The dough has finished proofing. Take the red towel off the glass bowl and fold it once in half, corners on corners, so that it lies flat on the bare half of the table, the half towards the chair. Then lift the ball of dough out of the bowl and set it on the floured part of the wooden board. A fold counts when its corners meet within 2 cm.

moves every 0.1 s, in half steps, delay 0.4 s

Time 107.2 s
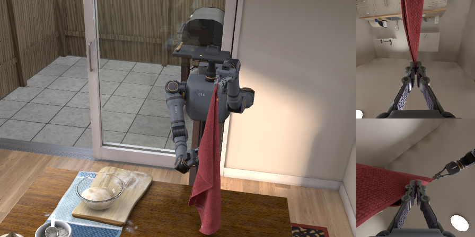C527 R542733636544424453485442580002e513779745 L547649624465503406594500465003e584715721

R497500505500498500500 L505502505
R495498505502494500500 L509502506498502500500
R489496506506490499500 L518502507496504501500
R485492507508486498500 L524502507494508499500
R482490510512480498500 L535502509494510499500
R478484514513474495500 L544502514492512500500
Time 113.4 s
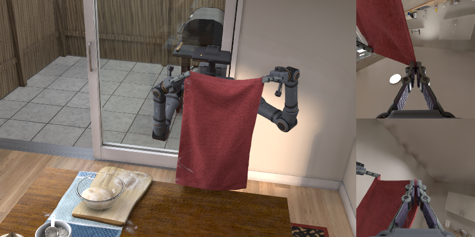C527 R518664686559439447421466449002e486776744 L605661674426489433568486428003e659746733

hold
hold
hold
hold
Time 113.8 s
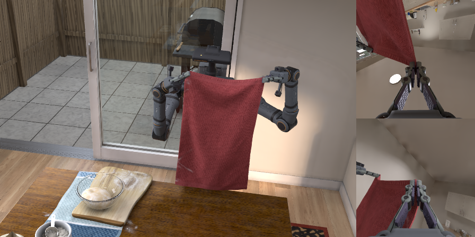C527 R518664686559439447421466449002e486776744 L605661674426489433568486428003e659746733

hold
hold
hold
hold
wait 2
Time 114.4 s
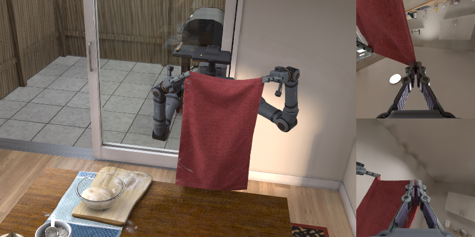C527 R518664686559439447421466449002e486776744 L605661674426489433568486428003e659746733

hold
R495508503504498499500 L501508504502502500500
R495516503507496496500 L503516504502504500500
R490530502513492495500 L506532501504508499500
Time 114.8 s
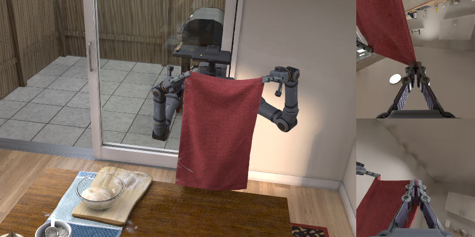C527 R518664686559439447421466449002e486776744 L605661674426489433568486428003e659746733

R490542500517488495500 L510544498505512497500
R488554492523484491500 L510556490505514497500
R486562480529482490500 L508564480507516496500
R485566464530484488500 L503570465508514498500
R484568450530486488500 L498570449508510498500
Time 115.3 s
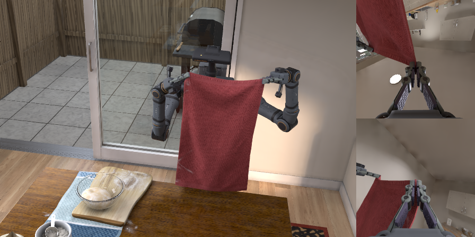C527 R518666685560441446421469447002e485777745 L605663674425490434566487426003e660746735

R486568438528490488500 L491572436
R486570427525494491500 L489570427505502497500
R486570421523498491500 L486570421504498497500
R486570417521500492500 L486572417504496497500
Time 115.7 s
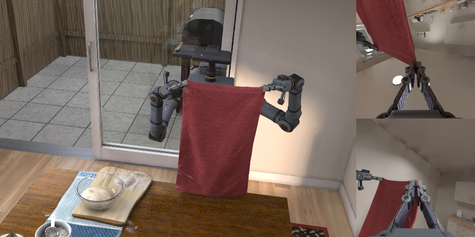C527 R516675683562445443425481436002e481781749 L607672670420494440560489421003e664750739

R485574415519504492500 L485576415502494500500
R485576415517506495500 L485578415502492500500
R486582417517508495500 L486582417502490500500
R486584419517508495500 L486584419500488498500
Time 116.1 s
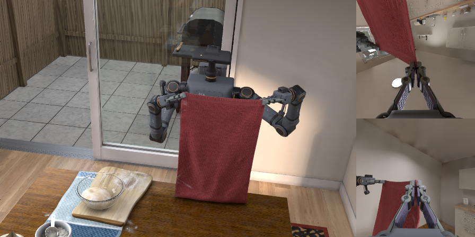C527 R514686671562450439428495431002e482783750 L605684658418496442558491419003e658755735

R486586419518510496500 L486586419500486498500
R486586419516512497500 L486588419500486498500
R486588421516512499500 L484590420500484498500
R486588421514514499500 L484590422497484496500
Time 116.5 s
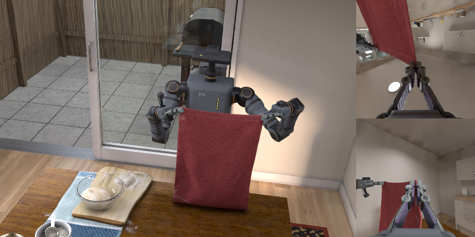C527 R512698657559455433426505433002e486784750 L603696644421497439561492421003e650761731

R486588421514514499500 L486590421497484496500
R489588423514514499500 L487590423495484497500
R487588425513514502500 L487588425495484497500
R487586427513514502500 L487586427495484495500
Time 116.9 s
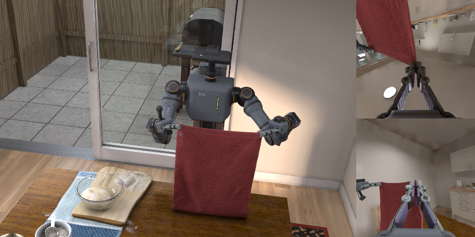C527 R510712643554460426423512437002e489785750 L601710630425498434566491425003e642766729

R488580429509514504500 L488582431495486495500
R489576433509512504500 L489578433495488493500
R489574435507510507500 L489574435493488493500
R488572439505510507500 L490570439493490493500
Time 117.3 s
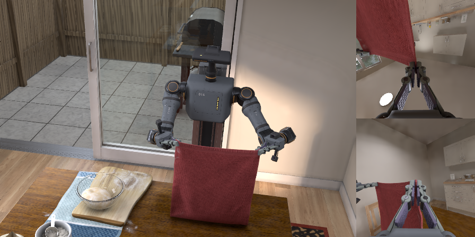C527 R509726630549466420419517444002e492783748 L598725617430498428571489431003e634770727

R489564443505508507500 L491564445493490495500
R490556451505508505500 L494556450493492495500
R493542463503506505500 L495542462
R493530477503506504500 L497530476495494497500
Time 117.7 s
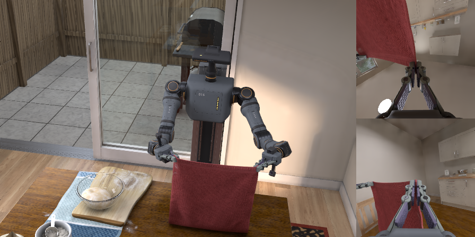C527 R507739618544471415415517450002e493779744 L596738605435497424575484436003e627770725

R496516489 L498516490
L500508498
hold
hold
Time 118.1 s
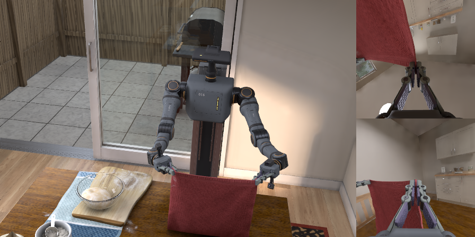C527 R506749609542474413413515454002e493772739 L595748596438496422577480440003e623765721

hold
hold
hold
hold
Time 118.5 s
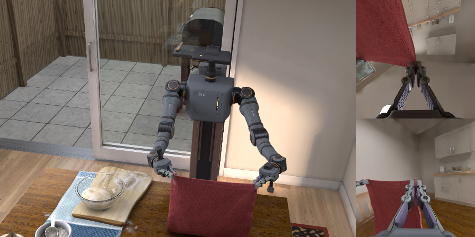C527 R505751607541476412412515455002e493769738 L595750594439496421578479441003e621763720

hold
hold
hold
hold
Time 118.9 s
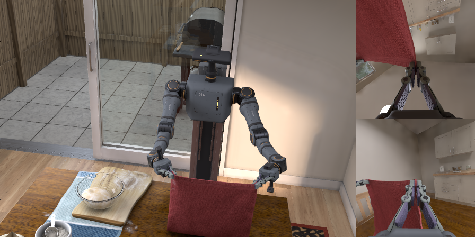C527 R505751607541476412412515455002e493769738 L595750594439496421578479441003e621763720

hold
R498506513498498502500 L500506512498504498500
R498514521495494507500 L502512522495508495500
R499528537492488512500 L504526538490514492500
R500538551489482516500 L506536552485522489500
R501552565486478521500 L507552568481530485500
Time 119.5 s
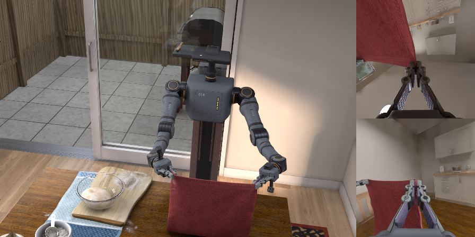C527 R505751607541476412412515455002e493769738 L595750594439496421578479441003e621763720

R499560576483472526500 L509558578478534482500
R500566582482470530500 L509566584476536480500
R500566584480468535500 L509568586476536480500
R502568583483470536500 L511570584478536480500
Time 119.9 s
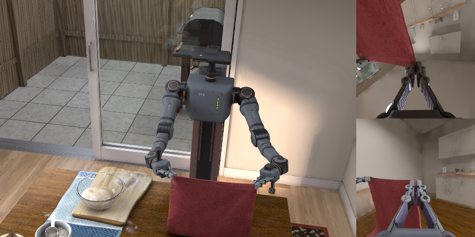C527 R505755611547475415414509450002e492773740 L595754598434495425573474437003e624766722

R504568581485470538500 L510568582478534480500
R505568578485470540500 L512570579480532480500
R505568576488470541500 L511570577479530478500
R505568575486470542500 L511570575481530477500
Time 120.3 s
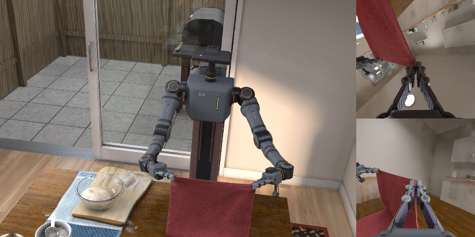C527 R506764622563477426422491438002e487779745 L597764610421494439557459429003e629771726

R504568573486470542500 L511568573481528477500
R503566569483470540500 L510566571481528477500
R503566567483470540500 L509566567481528477500
R505564564483470540500 L509564566481528475500
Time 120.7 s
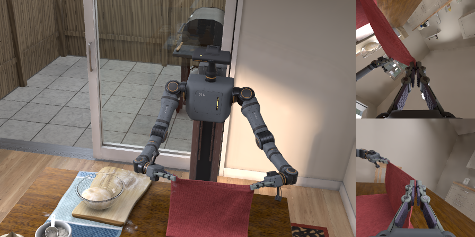C527 R507775635577486438437470428002e483782749 L599775622411498455539445426003e632773728

R504564562481468538500 L509562564481526475500
R504562560481468538500 L508562562481526475500
R503562558479468537500 L508562560481526475500
R503560556479468537500 L507562558480526473500
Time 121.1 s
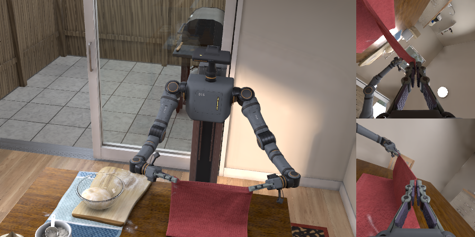C527 R508787646589502454461450423002e480784752 L600787634405506470518432429003e635774730

R503560555478468535500 L507560556480526471500
R504560552476466533500 L507560554480524469500
R504560550476466531500 L506560552479524467500
R503560548475464529500 L506558550479524467500
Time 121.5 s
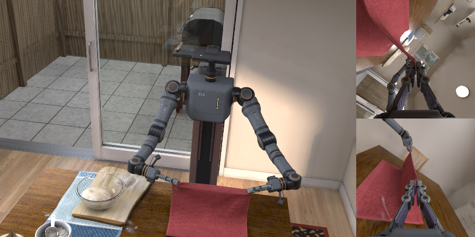C527 R509796654593515466482438424002e479784752 L601795642403515481501425434003e636776731

R503558546475464527500 L506558550479524465500
R505558544475464527500 L503558548479522465500
R507558544474462525500 L503558546479522465500
R506558542476462525500 L503556544478520464500
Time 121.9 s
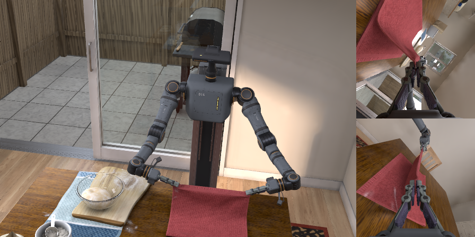C527 R510805663594529480508427432002e479784752 L602805650405529492480419444003e637779734

R506556540476460523500 L502556542478518464500
R503556536478460523500 L502554540476516464500
R505554534478458521500 L502552538476514464500
R504550530479462518500 L501548536477514466500
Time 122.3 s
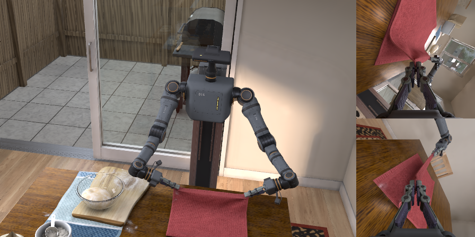C527 R510815669591541494531421447002e481784751 L603814658411546499459419457003e638783739

R504544528483466516500 L500542533482512469500
R502534522486474513500 L501534524485510476500
R501524516490480510500 L500524518491506484500
R500514510 L500514510494504491500
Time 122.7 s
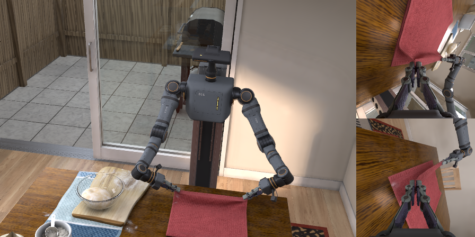C527 R511824675585552508551421466002e483782749 L603823664422563499440425472003e639789746

hold
hold
hold
hold
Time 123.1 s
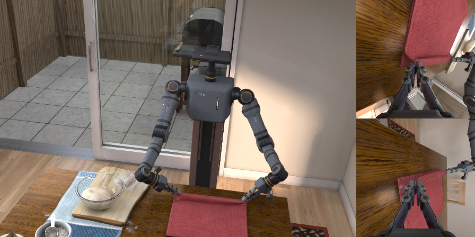C527 R512830679579559517561423482002e486781747 L603829668432574497428433483003e639793752

hold
hold
R500500500
hold
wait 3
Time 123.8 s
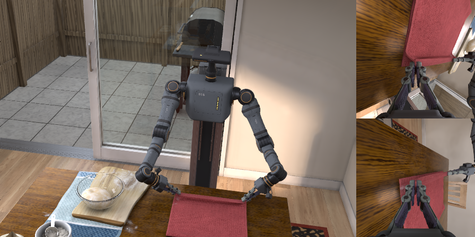C527 R512831679578560518562423484002e486781747 L603830669434575497427434484003e639793752

R500496500502504500500 L500496500500498502500
R499490496504508497500 L499492496503496505500
R496482491507516495500 L500482488509494513500
R495472487512522489500 L498474482512492520500
R494464481515530485500 L499464474518490527500
R493456475519536482500 L500458469521488533500
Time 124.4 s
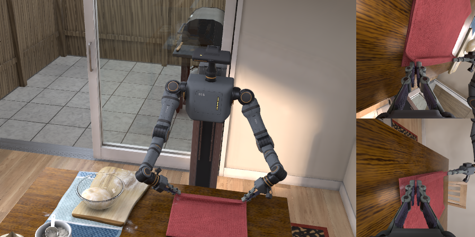C527 R512830679578560517562423483002e486781747 L603829669433574497427434483003e640793752

R493450473520540480500 L500452467521486535500
R494448471522540479500 L499450465522484536500
R494448469522540477500 L497450464521484535500
R493446467524538477500 L496448462521482535500
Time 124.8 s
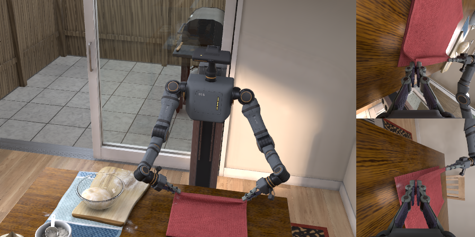C527 R512827677582555512556422473002e485781748 L603826666427568498434428476003e639791748

R493446465524538475500 L496446460521480533500
R491444463525536473500 L496444460521478533500
R492444461525536473500 L496444458521476533500
R492442459525534471500 L496444458521476533500
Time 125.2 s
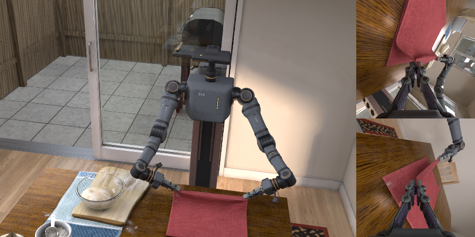C527 R511817671590544497537421451002e481783751 L603817659413550500454420461003e637784739

R493442456525534471500 L495444456520476531500
R493442454522534469500 L495442454520476529500
R493442453522532467500 L494440450518476527500
R492442451520532465500 L494440448518474527500
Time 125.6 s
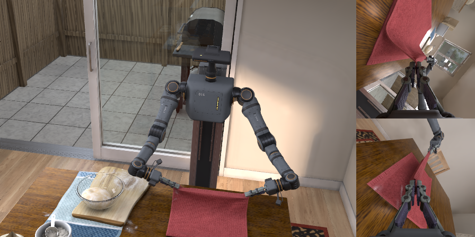C527 R510809665593534486517425436002e480783751 L603809653407535495472419448003e637780735

R492440449519530464500 L492440449517474525500
R492440449519530464500 L491440447517474525500
R491440447519530464500 L491438447517474525500
R493440444519530462500 L493438444519474525500
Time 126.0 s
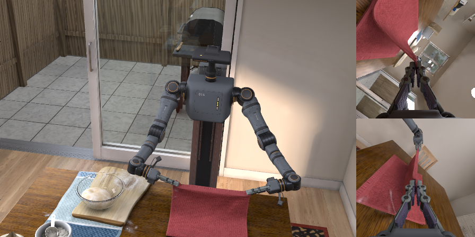C527 R509800657594521472492434425002e479783752 L602800645403520486493423437003e636776732

R493438442517530460500 L493436442519474523500
R494436440515530460500 L490434439519472523500
R493436436513530461500 L489434437516472521500
R493434434512530459500 L489432435518472521500
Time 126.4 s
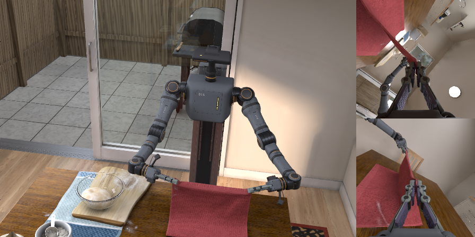C527 R508790648591506458468447422002e480782751 L600790636404509473513430430003e635774730

R493434432512530459500 L489432433518470521500
R495434432512530459500 L488432431518470521500
R494436430513530463500 L488432431518468521500
R496436427515530464500 L488432429520466520500
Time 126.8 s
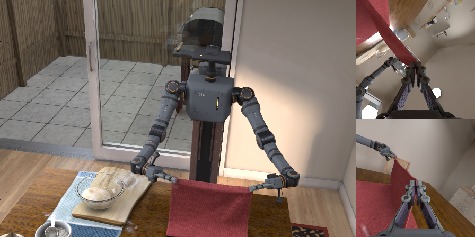C527 R507778637581490442443466426002e482781748 L599778625409500458534442426003e632772728

R495436425516532466500 L486434427523464522500
R495438425516532468500 L487434425523462522500
R496442429515530473500 L488440429520462518500
R498448437514526477500 L490448439518466517500
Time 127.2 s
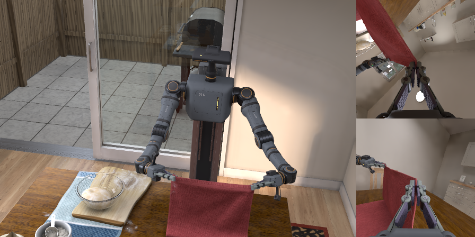C527 R506769627569479431428483433002e485779746 L597768614416495446550453427003e630771726

R497462454513520481500 L491460453515472511500
R498472468509516486500 L494470469510480508500
R499484484 L495482485505488505500
hold
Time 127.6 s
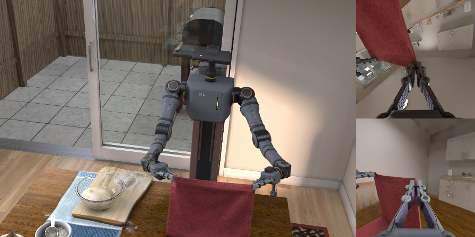C527 R505759614552474419416503445002e490774741 L595758602429494430568469434003e625768723

hold
hold
hold
hold
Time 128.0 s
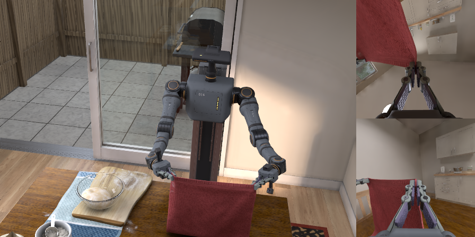C527 R505753607542475413412514454002e493769738 L594752595439495421577478441003e621766721

hold
hold
R499500506
hold
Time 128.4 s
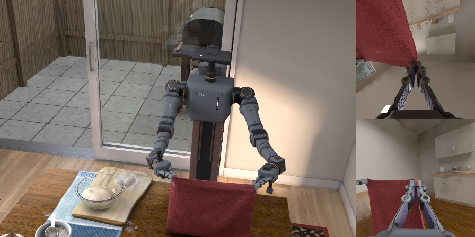C527 R505753607541475412412514455002e493769738 L594752595439495421578478442003e621766721

hold
hold
hold
hold
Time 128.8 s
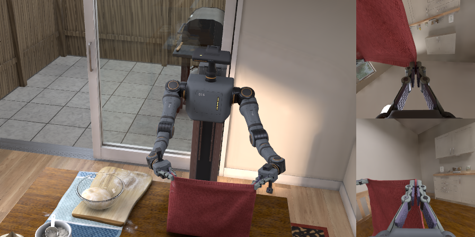C527 R505753607541475412412514455002e493769738 L594752595439495421578478442003e621766721

hold
hold
hold
hold
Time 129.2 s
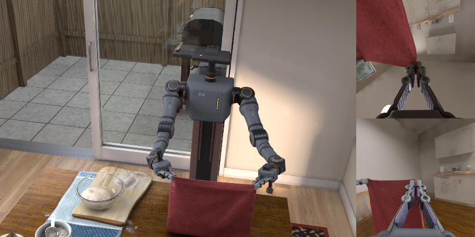C527 R505753607541475412412514455002e493769738 L594752595439495421578478442003e621766721

hold
hold
hold
R498506511498498502500 L500506510500502498500
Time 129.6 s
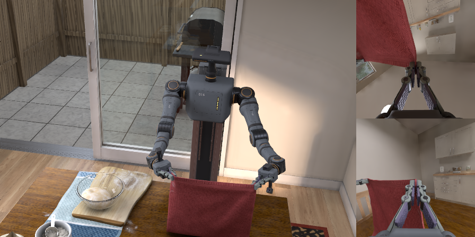C527 R505753607541475412412514455002e493769738 L594752595439495421578478442003e621766721

R500514518497496507500 L502516518497506496500
R498530533493490514500 L504532530493512493500
R501542545490484520500 L505546544490518490500
R501558557485478527500 L507562556485524487500
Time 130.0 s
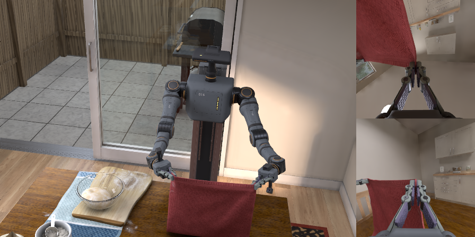C527 R505753607541475412412514455002e493769738 L594752595439495421578478442003e621766721

R501568565484474534500 L507570566483528485500
R502576571483472538500 L508576572480530484500
R503578575481472538500 L509578576480530482500
R503578577481470538500 L509578576482530479500
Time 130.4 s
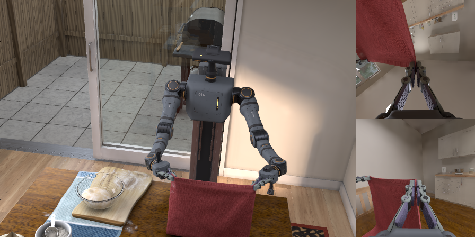C527 R505757610547476415413507451002e491772740 L595756598435495424574474438003e623768723

R503576577481470538500 L511576575482530479500
R505574575482470540500 L509576576482530479500
R505572575483470540500 L511574575482530479500
R505572575483470540500 L511572575484528479500
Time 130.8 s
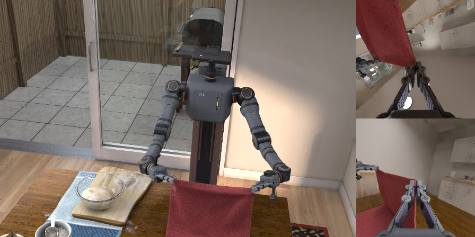C527 R506768620562479425422486439002e487776744 L596768608424495435561461431003e627773726

R504570573483468540500 L511570573483528477500
R506568570482468540500 L510570571483526477500
R505566568483468538500 L508568570483526477500
R505562566483468538500 L507566566483526475500
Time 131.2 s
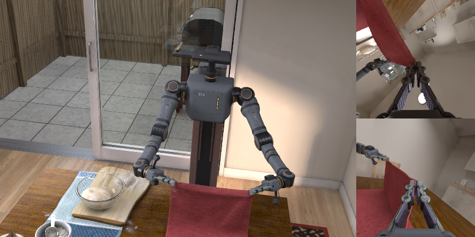C527 R507780632577487437438464431002e483779746 L598780620414498449545448427003e631775729

R505560564483468538500 L507562564483528475500
R506558562483466538500 L508558562483528475500
R506558560483466538500 L508558562483528475500
R505556558483466536500 L508556560483526475500
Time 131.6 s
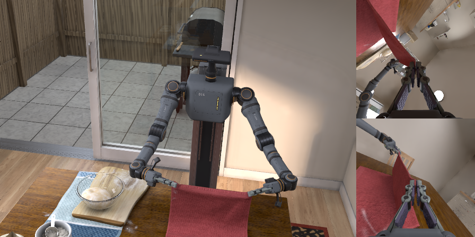C527 R508791643588500452460446426002e481780748 L599791631408505461527437428003e634778732

R505554556481466536500 L507556558482526473500
R507552556480464535500 L507554556480526471500
R507552554480464533500 L505552554480526469500
R506550550480464531500 L504550552480526469500
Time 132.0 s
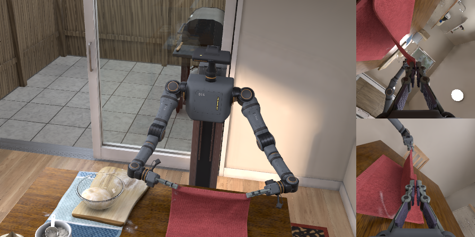C527 R509801653593515467486433427002e480779748 L601801641404515474507427432003e635778733

R505550548479462529500 L504548550479526467500
R507548546479462527500 L505548548479524467500
R507548546479462527500 L505546546479524465500
R506546542477462527500 L503546544478522464500
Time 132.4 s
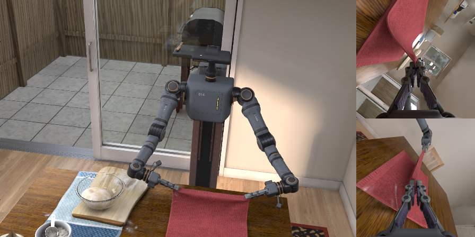C527 R510810661594531483513425435002e480779748 L602810649405527486486421440003e636781735

R506546540476462525500 L502546540478522462500
R507546535476460525500 L502546538476520462500
R506546531478460523500 L501544535476518462500
R505542527478464523500 L500540531476516464500
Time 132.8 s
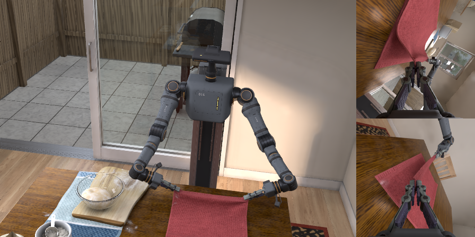C527 R511818669589545499539422452002e482780747 L603819658411545495461420455003e638786741

R505538524482468520500 L499534527479512467500
R502530520485476515500 L498528521485510474500
R503522514490482510500 L499520516488508482500
hold
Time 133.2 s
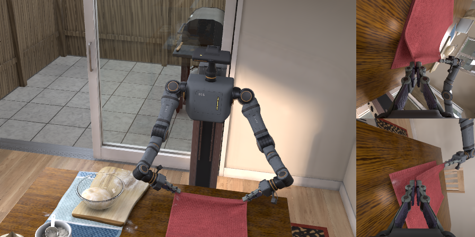C527 R512825674582556510556423470002e485780746 L603825663421561497443424469003e638789746

hold
R499502504498498502500
hold
hold
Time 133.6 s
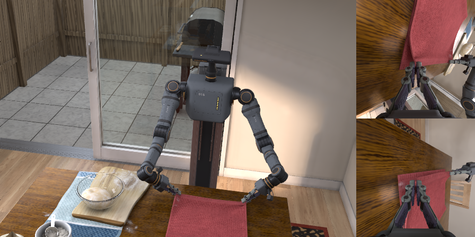C527 R513830677574565516567427486002e487780746 L603830666431572495430432480003e639793751

hold
hold
hold
hold
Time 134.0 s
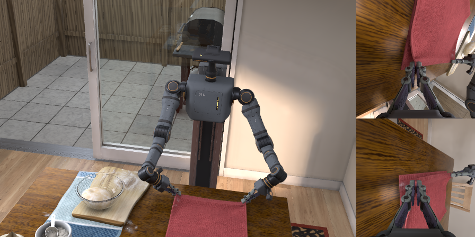C527 R513831677573566517568428489002e488781747 L603831667432574495428433481003e639793751

R500502500 L500500500
hold
hold
hold
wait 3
